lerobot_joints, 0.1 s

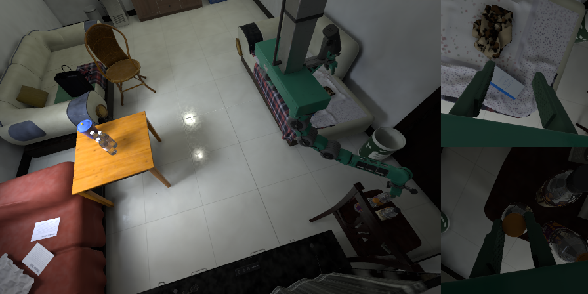R joints 45 31 29 37 154 88 154, 502 -743 659, 27 -27 -92, -71 -70 0, 30. L joints 4 28 14 91 126 140 125, 608 284 826, 39 3 -92, 7 -100 0, 57. Torso joints 79. Base. Camera -565 -837 1990, 6 51 -86, 96 -26 -9
{"right_j1.pos": 45.3, "right_j2.pos": 31.1, "right_j3.pos": 28.8, "right_j4.pos": 37.1, "right_j5.pos": 154.2, "right_j6.pos": 88.5, "right_j7.pos": 153.9, "right_grip.pos": 29, "left_j1.pos": 4.5, "left_j2.pos": 27.9, "left_j3.pos": 13.8, "left_j4.pos": 90.6, "left_j5.pos": 125.6, "left_j6.pos": 140.4, "left_j7.pos": 125.3, "left_grip.pos": 55, "t1.pos": 78.7, "forward.pos": 0.0, "left.pos": 0.0, "turn_left.pos": 0.0}

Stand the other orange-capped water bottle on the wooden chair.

{"right_j1.pos": 45.3, "right_j2.pos": 31.6, "right_j3.pos": 28.2, "right_j4.pos": 35.8, "right_j5.pos": 154.9, "right_j6.pos": 86.5, "right_j7.pos": 154.6, "right_grip.pos": 0, "left_j1.pos": 4.4, "left_j2.pos": 27.9, "left_j3.pos": 13.7, "left_j4.pos": 90.6, "left_j5.pos": 125.8, "left_j6.pos": 140.2, "left_j7.pos": 125.6, "left_grip.pos": 55, "t1.pos": 79.6, "forward.pos": 0.0, "left.pos": 0.0, "turn_left.pos": 0.0}
